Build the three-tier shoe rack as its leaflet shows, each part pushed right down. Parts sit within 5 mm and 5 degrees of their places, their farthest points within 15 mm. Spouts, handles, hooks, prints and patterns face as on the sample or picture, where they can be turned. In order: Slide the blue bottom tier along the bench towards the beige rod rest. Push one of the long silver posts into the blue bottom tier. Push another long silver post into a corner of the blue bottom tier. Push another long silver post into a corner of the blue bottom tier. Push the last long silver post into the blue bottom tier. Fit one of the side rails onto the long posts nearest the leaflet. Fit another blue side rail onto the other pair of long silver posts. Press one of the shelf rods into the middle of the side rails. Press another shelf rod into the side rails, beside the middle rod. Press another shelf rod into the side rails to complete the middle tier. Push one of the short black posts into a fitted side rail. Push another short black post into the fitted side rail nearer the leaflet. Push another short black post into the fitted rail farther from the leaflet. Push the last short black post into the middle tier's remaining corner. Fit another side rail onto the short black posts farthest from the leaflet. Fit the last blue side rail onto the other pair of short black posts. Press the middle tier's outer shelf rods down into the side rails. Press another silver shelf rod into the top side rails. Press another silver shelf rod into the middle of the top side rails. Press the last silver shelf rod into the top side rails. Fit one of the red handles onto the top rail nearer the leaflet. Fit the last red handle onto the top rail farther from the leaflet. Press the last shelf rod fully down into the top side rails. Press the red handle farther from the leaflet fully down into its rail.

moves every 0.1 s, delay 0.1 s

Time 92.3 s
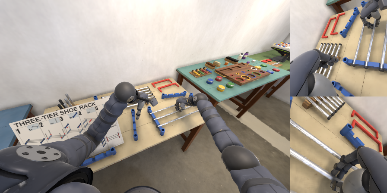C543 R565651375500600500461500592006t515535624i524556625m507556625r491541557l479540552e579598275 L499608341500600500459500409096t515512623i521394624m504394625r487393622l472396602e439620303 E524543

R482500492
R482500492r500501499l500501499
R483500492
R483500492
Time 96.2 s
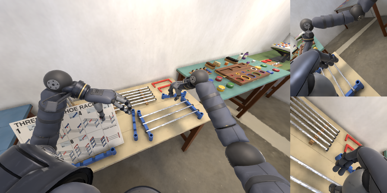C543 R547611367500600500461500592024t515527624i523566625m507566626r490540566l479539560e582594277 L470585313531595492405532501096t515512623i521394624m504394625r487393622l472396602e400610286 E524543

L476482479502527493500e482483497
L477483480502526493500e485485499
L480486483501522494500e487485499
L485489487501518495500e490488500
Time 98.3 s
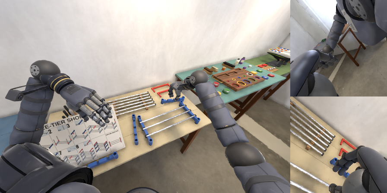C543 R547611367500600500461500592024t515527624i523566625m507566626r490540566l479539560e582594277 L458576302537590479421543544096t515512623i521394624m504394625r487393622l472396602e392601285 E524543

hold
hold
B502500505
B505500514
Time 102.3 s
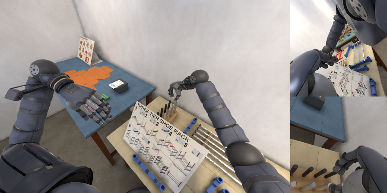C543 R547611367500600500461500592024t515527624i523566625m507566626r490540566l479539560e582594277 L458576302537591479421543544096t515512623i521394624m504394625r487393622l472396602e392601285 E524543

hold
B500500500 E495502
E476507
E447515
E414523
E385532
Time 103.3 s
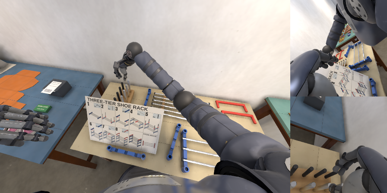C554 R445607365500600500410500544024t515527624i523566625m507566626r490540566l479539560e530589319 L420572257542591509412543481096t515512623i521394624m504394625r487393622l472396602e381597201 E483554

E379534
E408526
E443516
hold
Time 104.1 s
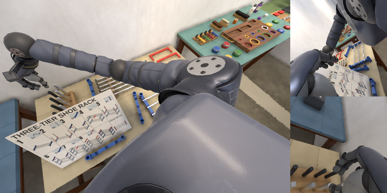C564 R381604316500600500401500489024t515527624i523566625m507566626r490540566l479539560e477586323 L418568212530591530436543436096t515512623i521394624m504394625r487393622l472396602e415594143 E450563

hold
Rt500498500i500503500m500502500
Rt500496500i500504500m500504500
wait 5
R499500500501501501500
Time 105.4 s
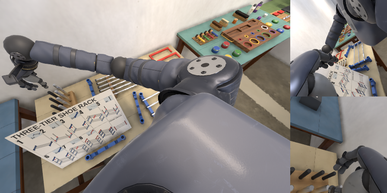C564 R379604315496600503400496492032t515523624i524570625m507570626r490540566l479539560e478585325 L418569212530591530436543436096t515512623i521394624m504394625r487393622l472396602e415594143 E450563

R496511495501504507500e511489520
R500517495499504506500e512488520
R504520496497504505500e513487520
R507523498496503503500e513487519
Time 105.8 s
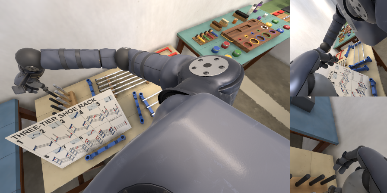C564 R378611313486599503401486499032t515523624i524570625m507570626r490540566l479539560e485579336 L418569212530590530436543436096t515512623i521394624m504394625r487393622l472396602e416594143 E450563

R509524499496502502500e512489516
R510520500495502501500e511491513
R509515501496502500500e508494509
R506509500e505497505
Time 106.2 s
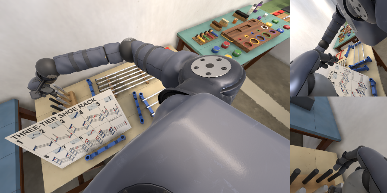C564 R381619313484599498401484503032t515523624i524570625m507570626r490540566l479539560e488575340 L418568212530591530436543436096t515512623i521394624m504394625r487393622l472396602e415594143 E450563

R502504500499500500500e502498502
hold
hold
hold
R501512500t500503500i500497500m499497500
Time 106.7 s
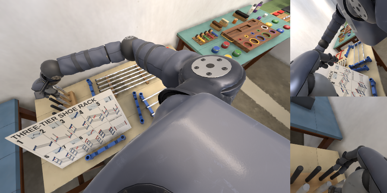C564 R382621313484599496401484504032t515523624i524570625m507570626r490540566l479539560e489574342 L418569212530591530436543436096t515512623i521394624m504394625r487393622l472396602e415594143 E450563

R502527500t500506499i500499500m499497499
R502538500t500502500i500498500m500498500
R500541500t500505499m500498499l500500499
R500535500t500499500m500499500l500501500
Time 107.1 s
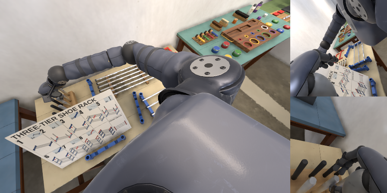C564 R382631313484599496401484504026t515527624i524568625m506568625r490540566l479539560e490579340 L418569212530591530436542436096t515512623i521394624m504394625r487393622l472396602e415594143 E450563

R501525500
R501518500m500501500
R500514500
R500508500
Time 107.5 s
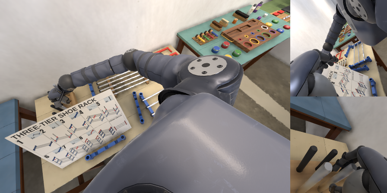C564 R382644313484599496401484504026t515527624i523567625m506567625r490540566l479540560e490586336 L418569212530591530436542436096t515512623i521394624m504394625r487393622l472396602e415594143 E450563

R500503500
hold
hold
Rt500503500i500497500m500497500
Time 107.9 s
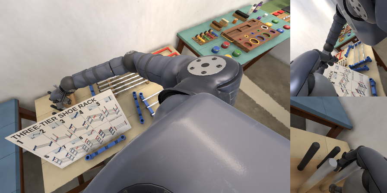C564 R382645313484599496401484504026t515526624i523567625m506568625r490540566l479540560e490586336 L418569212530591530436542436096t515512623i521394624m504394625r487393622l472396602e415594143 E450563

Rt500504500i500496500m500496500
Ri500496500m500496500
Rt500504500i500496500m500496500
Ri500496500m500496500
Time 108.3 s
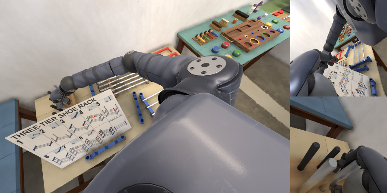C564 R382645313484599496401484504018t515530624i524563625m506564625r490540566l479540560e490586336 L418569212530591530436543436096t515512623i521394624m504394625r487393622l472396602e415594143 E450563

Rt500503500i500496500m500496500
Rt500503500i500496500m500496500
Rt500504500i500496500m500496500
Rt500499500i500501500m500496500
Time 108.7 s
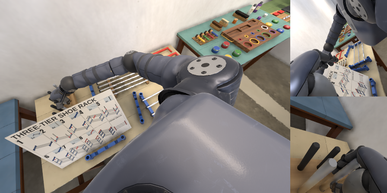C564 R382645313484599496401484504011t515533624i524559625m506559625r490540566l479540560e490586336 L418569212530591530436542436096t515512623i521394624m504394625r487393622l472396602e415594143 E450563

Rt500502500i500499500m500500499
Rt501507498i499497499m500499499r500500499l500500499
Rt501510497i499495498m500498498r500500497l500500497
Rt501507498i499496499m500497499
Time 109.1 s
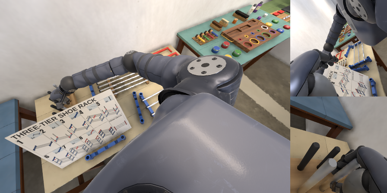C564 R382645313484599496401484504010t515534624i524559626m506558625r490540565l479540559e490586336 L418569212530591530436542436096t515512623i521394624m504394625r487393622l472396602e415594143 E450563

Rt501507498r500500497l501500497
Ri499496499r500500497
Rm500497499l501501498
Ri499495498r500500497l500500498
R500498500t501508498l500500498e499496502
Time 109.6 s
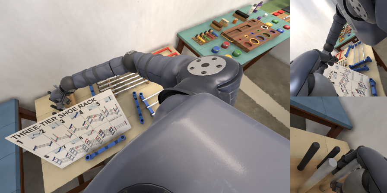C564 R382645313484599496401484504009t515534624i523558625m506558625r491540560l479540555e490586336 L418569212530591530436542436096t515512623i521394624m504394625r487393622l472396602e415594143 E450563

R500486500r500501497l500500498e499490506
R501473500l500501498
R504466501500497500500t501509497m500497498r499501498
R509465502500493500500r499501499l500501499
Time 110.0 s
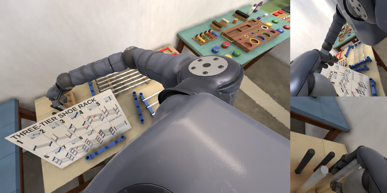C564 R383637312484599496401484503009t515534624i523558625m506558625r491541557l479541552e490583338 L418568212530591530436543436096t515512623i521394624m504394625r487393622l472396602e415594143 E450563

R520468505500488500500t501510497m500496498l500501499
R533475507500482500500i499495498r500501499
R547486510500478500500i499494498r500501499
R556496512499477499500r500502499
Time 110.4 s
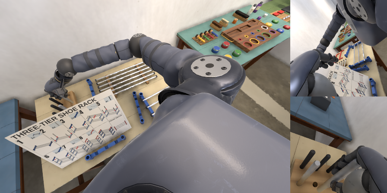C564 R394625315485599494403484482009t515534624i523558625m507558624r490542556l478542551e498575347 L418569212530590530436543436096t515512623i521394624m504394625r487393622l472396602e416594143 E450563

R560500512499476499500
R561501512500475500500
R561501512500475500500
R561501512499476499500
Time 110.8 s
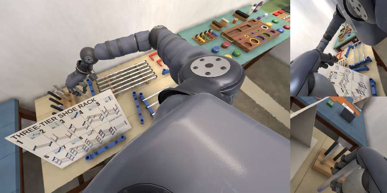C564 R423625320488599489417484446009t515534624i524558625m507558624r490543556l478542551e524572356 L418568212530590530436543436096t515512623i521394624m504394625r487393622l472396602e415594143 E450563

R561501512499476499500
R560501512499476499500e538496502
R560501512499475499500e535493501
R561501512500475499500e533492500
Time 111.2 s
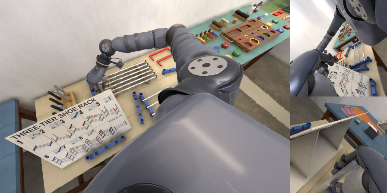C564 R449625325494599485442484420009t515534624i524558625m507558624r490543556l478542551e541571357 L418569212530590530436543436096t515512623i521394624m504394625r487393622l472396602e416594143 E450563

R561501512500476499500e532491499
R561501512500476499500
R561502512499476499500
R559502512499476499500
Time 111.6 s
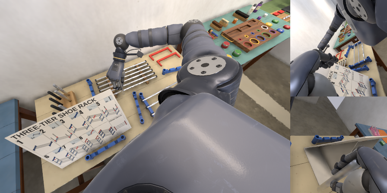C564 R472625329498599484469484406009t515534624i524558625m507558624r490543556l478542551e552567357 L418568212530590530436543436096t515512623i521394624m504394625r487393622l472396602e415594143 E450563

R552502510500477499500
R542503508500480499500
R529511506500487499500
R517517504
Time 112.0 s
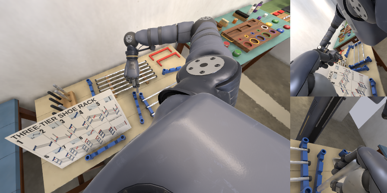C564 R493626333503599484499484401009t515534624i524558625m507558624r490543556l478542551e562564355 L418568212530591530436543436096t515512623i521394624m504394625r487393622l472396602e415594143 E450563

R508513502
hold
hold
hold
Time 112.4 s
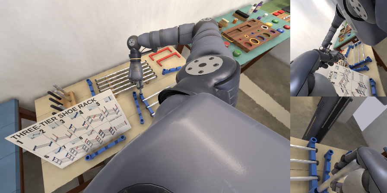C564 R496630333504599484501484401009t515534624i524558625m507558624r490543556l478542551e563565354 L418568212530591530436542436096t515512623i521394624m504394625r487393622l472396602e415594143 E450563

hold
hold
hold
R500505500
R500509500
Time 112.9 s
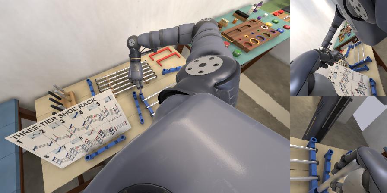C564 R496630333504599484501484401009t515534624i524558625m507558624r490543556l478542551e563565354 L418568212530591530436542436096t515512623i521394624m504394625r487393622l472396602e415594143 E450563

R501507500
R500503501
R500502501
R500502500
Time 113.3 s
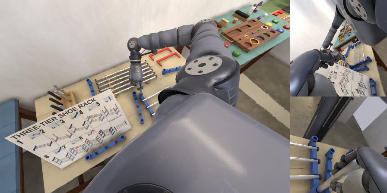C564 R496633334504599484501484401009t515534624i524558625m507558624r490543556l478542551e563566354 L418568212530591530436542436096t515512623i521394624m504394625r487393622l472396602e415594143 E450563

R500503499
R500504500
R500503500t500510497i500495499
hold
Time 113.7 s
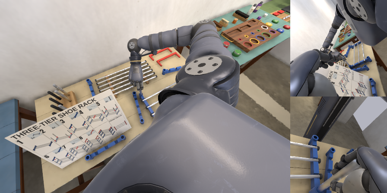C564 R496634334505599484501484401009t515534624i524558625m507558624r490543556l478542551e562566354 L418569212530591530436542436096t515512623i521394624m504394625r487393622l472396602e415594143 E450563

hold
R500502500499500500500
R500504499t500507498i499498499m499498500
R500507499499500500500t500508498i499497499
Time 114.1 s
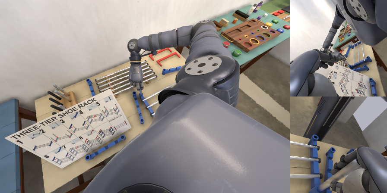C564 R496635334504598483501483401008t515535624i525558625m507558624r490543556l478542551e562567354 L418569212530591530436542436096t515512623i521394624m504394625r487393622l472396602e415594143 E450563

R500511500i499496498m500497499
R501514500500500499500t501509497i498495498m500495498
R501517500
R502520501t502509497e494504501
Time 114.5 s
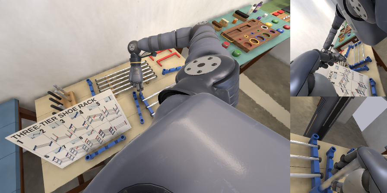C564 R496637334505598483501483401007t514535624i524558625m506558625r490543556l478542551e561568354 L418569212530591530436543436096t515512623i521394624m504394625r487393622l472396602e415594143 E450563

R503522501
R502522501501499499500
R503522501
R503523501501500499500
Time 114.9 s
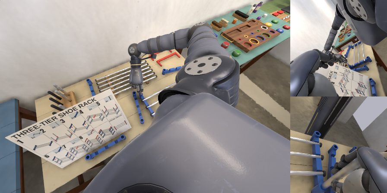C563 R495641334505598483501483401007t515536623i524558625m506558625r490543556l478542551e559569355 L418569212530590530436543437096t515512623i521394624m504394625r487393622l472396602e415594144 E450563

hold
hold
hold
Lr500502500
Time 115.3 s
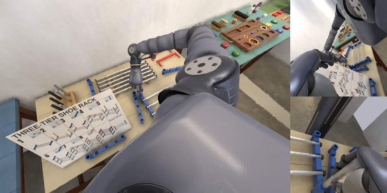C563 R495641335505599484501483401007t515536623i524558625m506558625r490543556l478542551e559569356 L418569212530590530436543437096t515512623i521394624m504394625r487393622l472396602e415594144 E450563

Li501500500m501500500r500520501l501508504
Li502500500r501552487l503537506
Li502500500m502500500r502562457l507561486
Lr502540448l506552460
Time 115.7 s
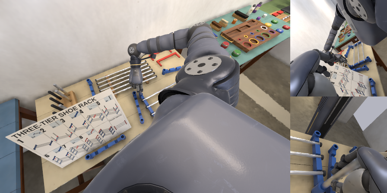C563 R495641335505599484501483401007t515536623i524558625m506558625r490543556l478542551e559569356 L418569212530590530436543437096t515512623i523395624m505394625r489447606l475436607e415594144 E450563

Lr502513462l504525456
Lr501501488
Lr500500498l500500492
R504521501t501507498i499496499m500497499 Lt500496501i501507501m500504500r500500497l500500495
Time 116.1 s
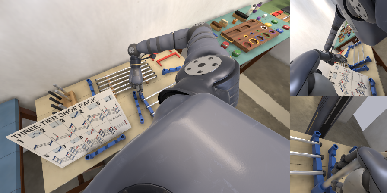C563 R495641335505599484501483401007t515536623i524558625m506558625r490543556l478542551e559569356 L418569212530590530436543437096t515512623i523394624m506394625r490460570l479461563e415594144 E450563

R502514501500500499500t500502500i500499500m500499500 Lt500488501i501515501m500512500
R501507501t500499500i500501500m500501500 Li500514501m500512500
R500504501499500500500t500498500i500502500m500502500 Lt500487500i500511500m500512500
R500499500t500497500i500503500m500503500 L499499504499499499500t500488500i500511500m500512500
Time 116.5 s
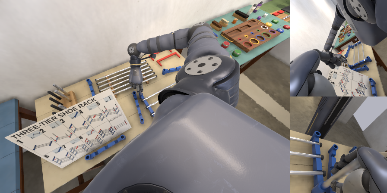C564 R495640334505598483501483402011t515534624i524560625m506559625r490543556l478542551e560569354 L418568212530591530436542436075t515499624i524411626m506407625r490460566l478461560e415594143 E450563

R500486499t500496500i500504500m500504500 L493500516497494493500t500487500i500511500m500512500
R500472499t500491501i500510500m500510500r500498504l501498502 L486501531495489486500t500487500i500511500m500512500
R500460500i500508500r500499503l500499503 L480502541493486482500t500489500i500511500m500512500
R500455501r500498507l500498506 L478501547491484481500t500490500i500506500m500511500
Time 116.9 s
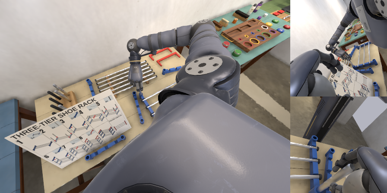C564 R495632333505598483501483402025t514528624i524568625m506567625r490542558l479541552e561566354 L415568221540587528449547428048t515485624i524423626m506421625r490460566l478461560e413591143 E450563

R499458501t501497500r500499504 L478501550489484480500t500498500i500505500m500505500
R496465502500501500500r500500504l500500503 L477502551487484480500t500498500m500503500
R486476509502509500500r500500502l500500502 L476502552486485480500t500499500i500503500
R475486516505517500500r500500502e495493503 L476502554485485481500t501487497i499507498m500507498r500499498l501499498
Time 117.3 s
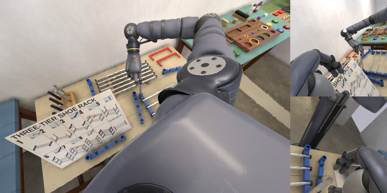C564 R494615334504599484499484401032t515524624i524570625m506570625r490541563l478540558e564561355 L406568242559578523481541411036t515480624i524430626m506429625r490460566l478461560e402580146 E450563

R467491522506523499500r500500502 L475502557483486483500t500497500i500501500m500502500r500499500l501500500
R463491526507525499500r500500502l501500501 L475502559481487484500i500498500m500499500
R462490526508525500500r500499501 L476501560480487486500r500500501l500500501
R464491523508524501500 L476500560480487489500i500498500
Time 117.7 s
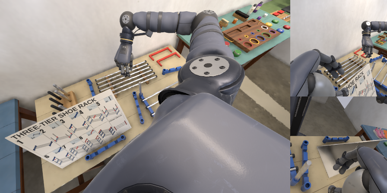C564 R477610346502600494461495408032t515523624i524570625m506570625r490541566l479539559e559559356 L395569269575565516510513401030t515476624i524431625m506430625r490459566l479461560e388579173 E450563

R471493518506519501500 L476500560479487493500t500501500
R480494514504514500500 L476500560478487496500
R489497508502508500500 L477499561479487499500
L478499561480486502500
